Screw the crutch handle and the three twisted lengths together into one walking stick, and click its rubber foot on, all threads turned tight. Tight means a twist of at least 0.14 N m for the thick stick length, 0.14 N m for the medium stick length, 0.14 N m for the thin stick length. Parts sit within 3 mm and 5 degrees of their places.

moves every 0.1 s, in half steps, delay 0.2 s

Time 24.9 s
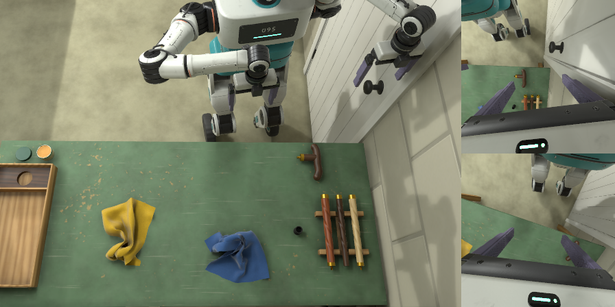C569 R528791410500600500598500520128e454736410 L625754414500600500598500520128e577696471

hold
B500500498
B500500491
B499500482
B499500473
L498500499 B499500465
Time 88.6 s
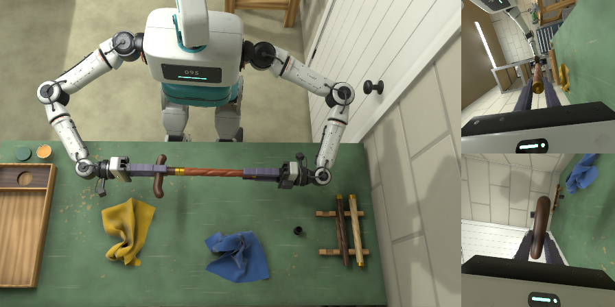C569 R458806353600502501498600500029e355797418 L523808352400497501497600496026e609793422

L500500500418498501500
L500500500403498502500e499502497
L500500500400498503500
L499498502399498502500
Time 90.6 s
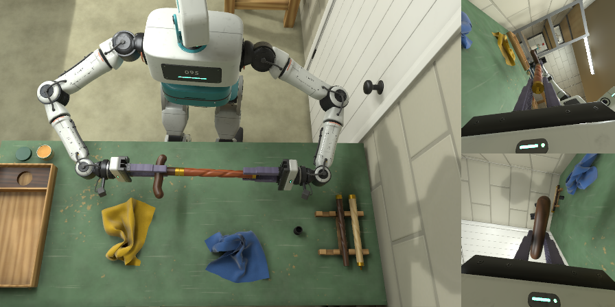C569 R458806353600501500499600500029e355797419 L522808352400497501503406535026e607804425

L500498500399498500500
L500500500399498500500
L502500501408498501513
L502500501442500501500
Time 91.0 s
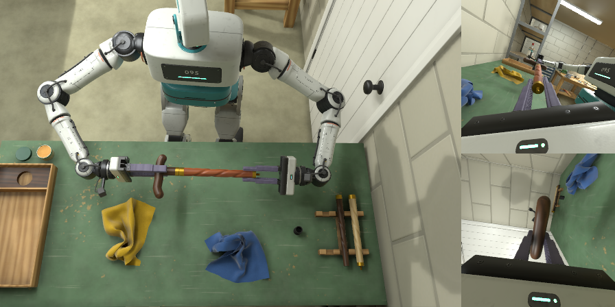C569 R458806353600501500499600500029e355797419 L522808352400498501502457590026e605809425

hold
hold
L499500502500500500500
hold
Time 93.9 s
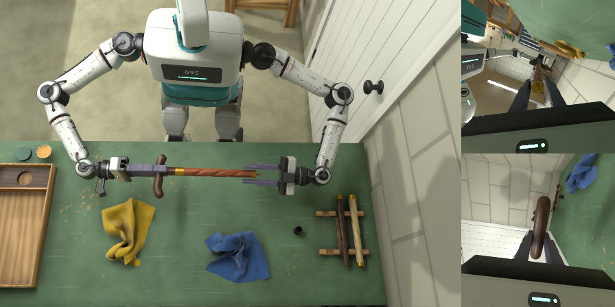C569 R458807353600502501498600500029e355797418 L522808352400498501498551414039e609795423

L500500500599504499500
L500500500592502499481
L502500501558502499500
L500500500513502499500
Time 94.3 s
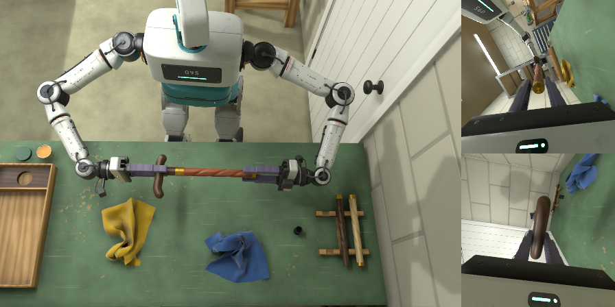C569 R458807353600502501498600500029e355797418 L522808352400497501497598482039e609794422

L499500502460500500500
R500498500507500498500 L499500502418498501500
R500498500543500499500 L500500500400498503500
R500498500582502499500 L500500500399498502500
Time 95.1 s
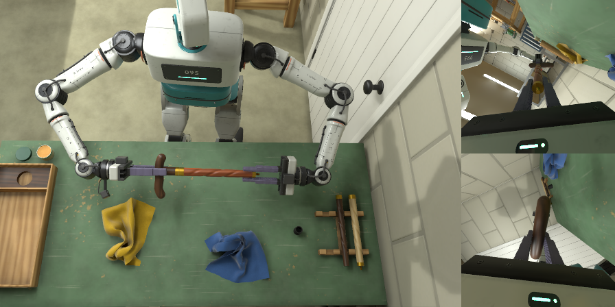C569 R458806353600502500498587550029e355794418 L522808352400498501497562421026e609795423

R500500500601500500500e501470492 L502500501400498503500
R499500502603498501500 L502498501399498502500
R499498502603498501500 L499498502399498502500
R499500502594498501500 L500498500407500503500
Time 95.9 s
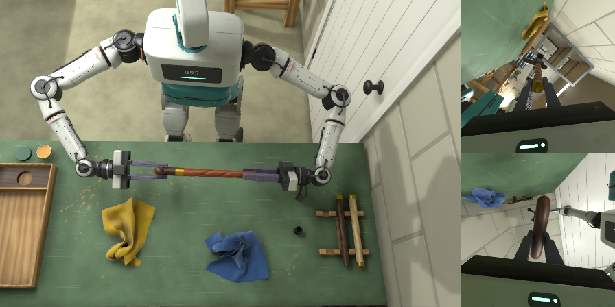C569 R458806353600501499502464593029e354785416 L522808353400497501501432426026e608800424

L500500500492500499500
L502500501455498500500e500498500
L502500501423498501500
L501500498442500501500
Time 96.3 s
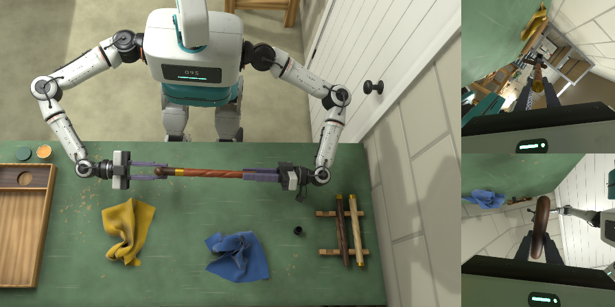C569 R458807353600501499501463593029e355785416 L522808352400497501501430428026e608800424

L500500500478500500500
hold
L500498500498500499500
hold
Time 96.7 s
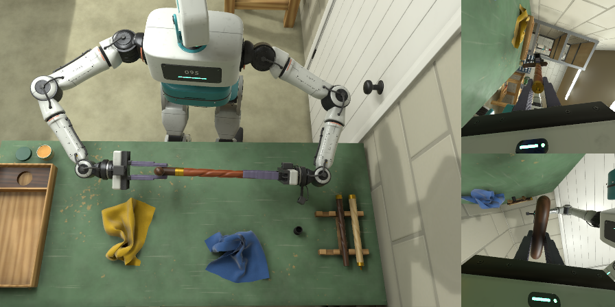C569 R458806353600501500501463593029e355785416 L522808353400497502502409459026e607801424

L500500500494500500500
L502500501463498501500
L502500501438498500500
L500498500455500500500
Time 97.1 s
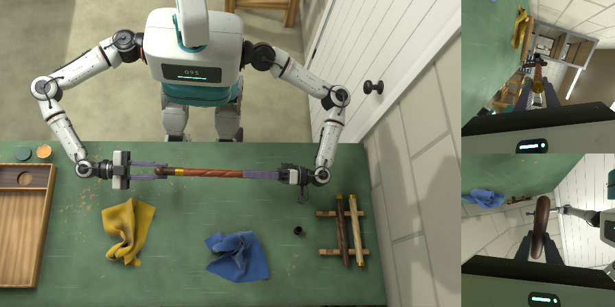C569 R458806353600501500501464593029e355785416 L522808352400497501502407464026e607801424

L500500500483500500500
hold
hold
L500498500498500499490
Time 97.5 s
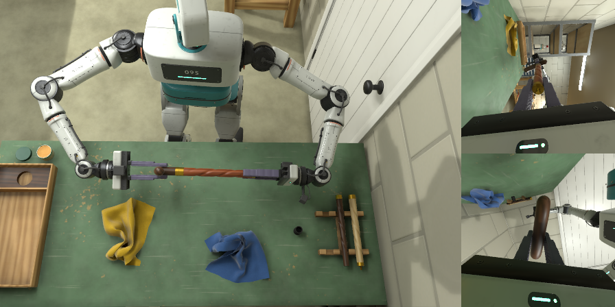C569 R458806353600501500500464593029e355785416 L522808352400497501502401489026e607803424

hold
R499500502502498501508
hold
R499500502502498501527
R495500502
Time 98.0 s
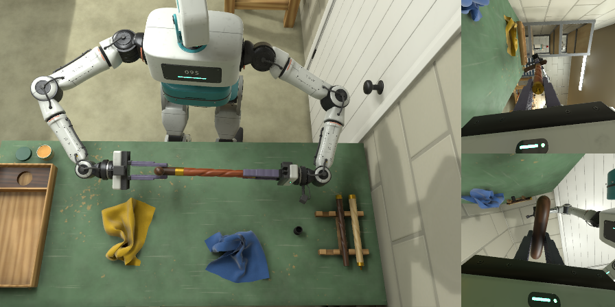C569 R458806353600501500500464593029e355785416 L522808352400498501502401490026e607803424

R485500501
R462500498
R442500501500500500500
R434496511496502500500
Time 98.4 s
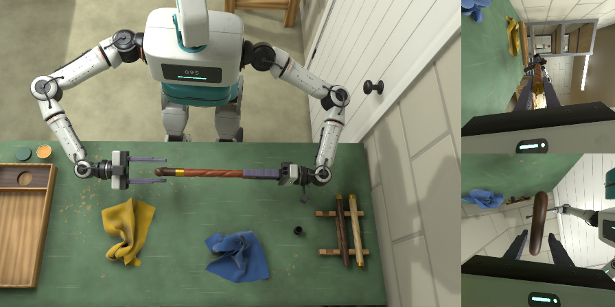C569 R457806353600501501500463593056e355785416 L523809352400500501500400490026e607802424

R433492524491506501500
R452486542485512501500
R474482557478516500500 L499498497
R494480560473518503500 L498498493
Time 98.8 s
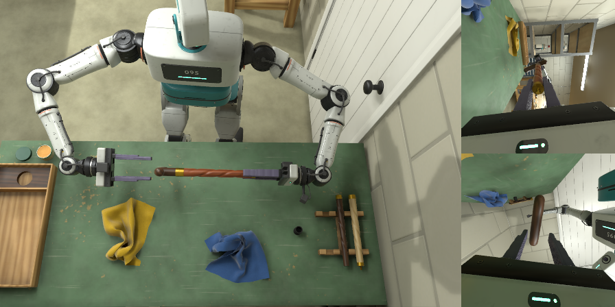C569 R443805356600501498502466594056e349784425 L522809352400500501500400490026e607802424

R508480552471520504500 L497496490
R527484532472520506500 L497496486
R541490511471520508500 L496498483
R550492498470518510500 L494498481
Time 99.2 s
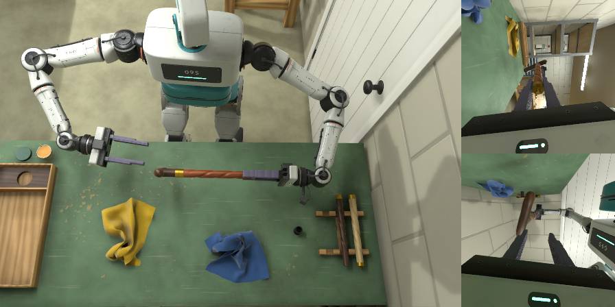C569 R441801368599501483517485597056e342783445 L522808351400500502500400490026e607803423

R557494490472518513500 L494496481
R560494484472520513500 L494496481
R560494484472520513500 L495498479
R558496482473518515500 L494498481
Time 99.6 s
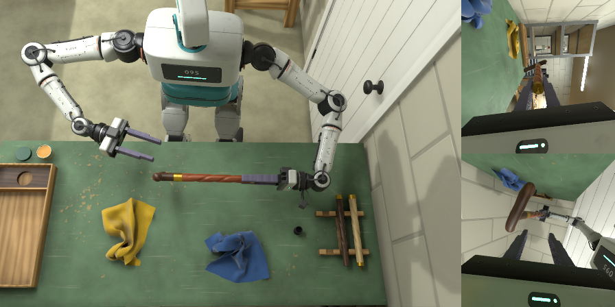C569 R450799368595503470529505595056e342783447 L521809348400500502500400490026e604804420

R557500479474518518500 L496496481
R557504475476518519500 L496496481
R556506472477518521500 L496498483
R554506471476516523500e534526427 L497498486
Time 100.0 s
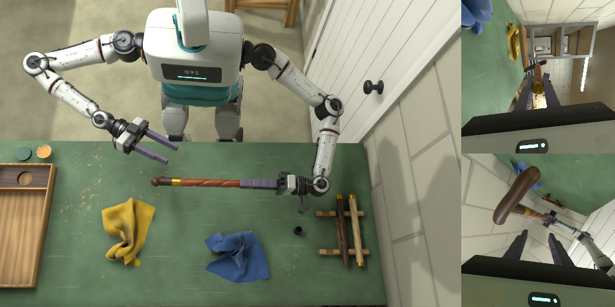C569 R463798364590506456541529587056e344786439 L520808343400500502500400490026e602805416

R554506471478516524500 L497498490
R556506476478516524500 L498496493
R557504479477516526500 L500496496
R552506481479516526500
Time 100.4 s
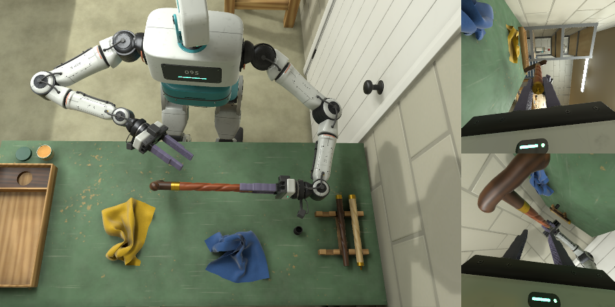C569 R477800358581511442544553572056e352792422 L519809340400500501500400490026e600806413

R547508484481514527500
R541508488484512530500
R537508488486512531500
R535508488485510533500e573460444
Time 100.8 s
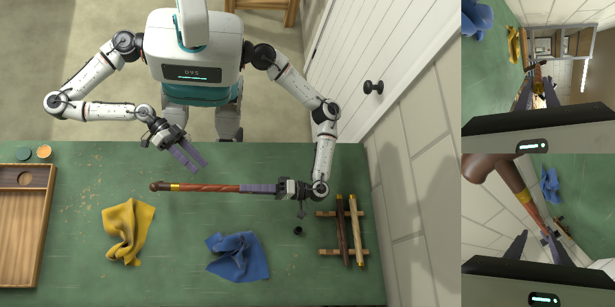C569 R489801353571516432538573557056e366793405 L519809339400500501500400490026e599806412

R533508487487510534500
R532508489488510532500
R532508489488510532500
R530506490488510532500
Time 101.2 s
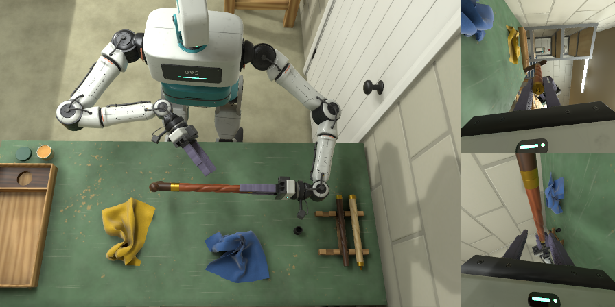C569 R496803351562523425525585547056e381785392 L519809339400500501500400490026e599806412

R527504491489508528500
R520504493493506519500
R512502496496504511500
R504500500498502506500
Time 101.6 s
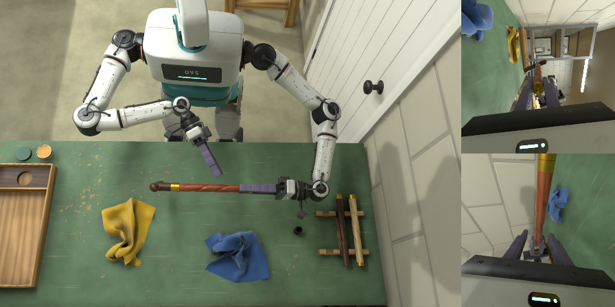C569 R503805348549530418504593536056e398778386 L519809339400500501500400490026e599806412

hold
hold
R505502493
R510506485499498502500
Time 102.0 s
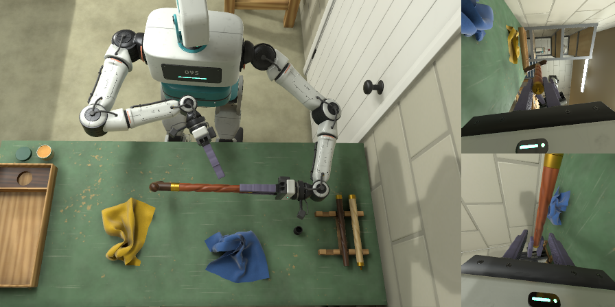C569 R505805348545531416500594534056e402777385 L519808339400500501500400490026e599806412

R516508476
R518510468e511498498
R518512468 Le500500500
R518510470
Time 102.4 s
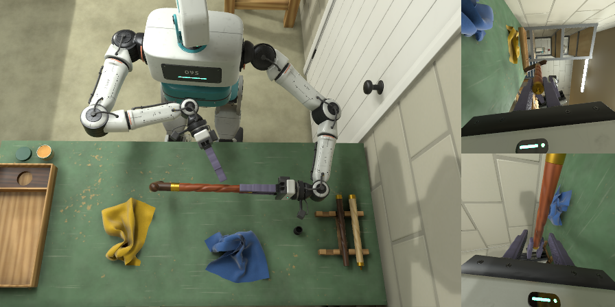C569 R507806344546531416499594534056e403777384 L519809339400500501500400490026e599806412

R512508479
R507506488
R504502495
hold
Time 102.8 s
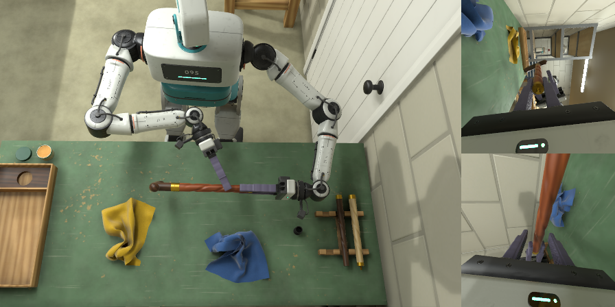C569 R510808338545531416499594534056e406778384 L520808339400500501500400490026e599806412

hold
R500500500500500500460
R500500500500500500460
R500500500500500500460
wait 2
R500500500500500500460
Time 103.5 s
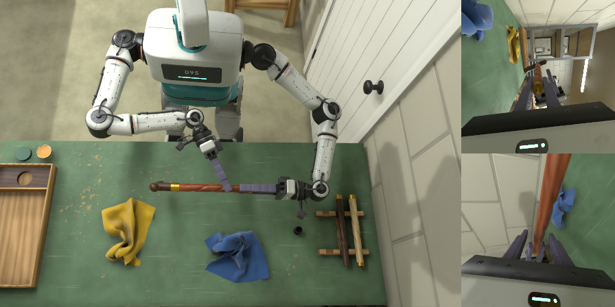C569 R511808337546531417499594534056e406778384 L519809339400500501500400490026e599806412

R498498499500500500474
hold
hold
hold
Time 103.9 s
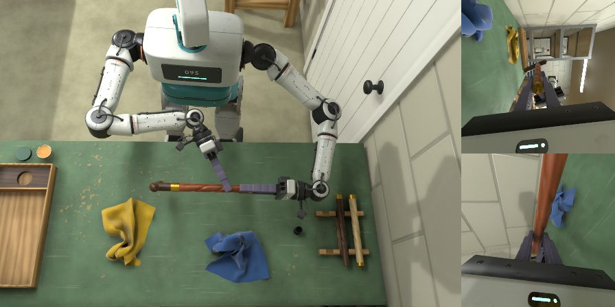C569 R511809337546531417499594534026e406778384 L519808339400499501501401490026e599806412

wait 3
L500500500499502502510
hold
L502500501501500503532
L514500503
L530500501499500502531
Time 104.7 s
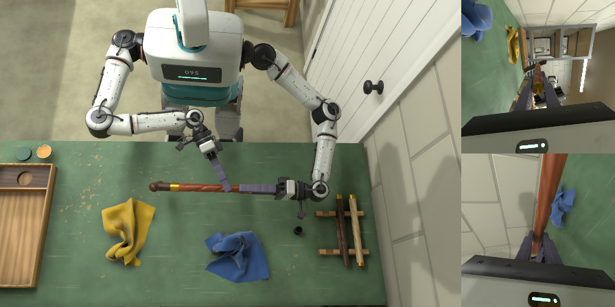C569 R511809337545531416499594534026e406778384 L519808339400499501501400490026e599806412

R502500501 L549502500498500499500
L566504502499502497500
L568508500498500489500
R499498502 L559516501497500480500
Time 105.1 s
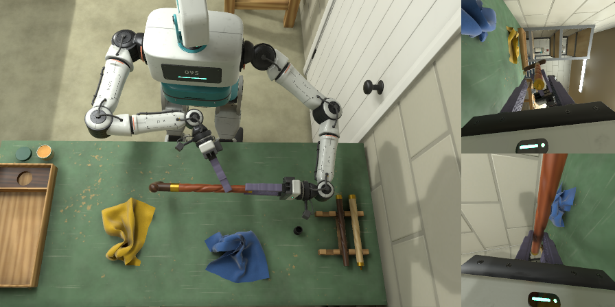C569 R511809337546531417500594534026e406779384 L524809339400498501502401490060e600806413

R499496502 L548522503496500471500
R498492499499498502500 L537526503496500466500
R498490499500496500500 L535526505495498464500
R498492499 L535526505495498464500
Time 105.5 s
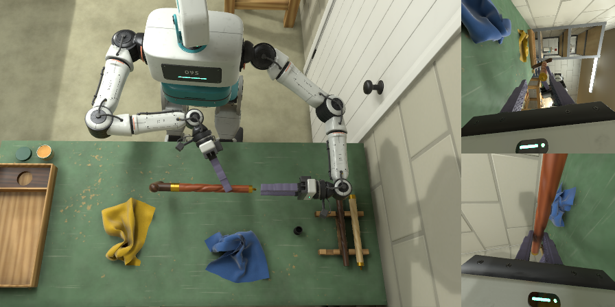C569 R511809337546531417500594534026e406778384 L538811339400509501491401492060e602801414

L540526502495500464500
R500496500 L542528503495500464500
L547526501495498464500
L553526501495498464500
